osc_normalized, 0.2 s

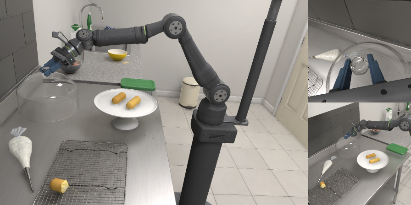R 833 176 220, 64 54 -54, 64 -77 0, 34. Camera 485 1191 613, -11 -89 -44, -99 6 11

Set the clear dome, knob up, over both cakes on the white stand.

[-0.070, 0.006, 0.154, 0.000, 0.000, 0.000, 0.56]
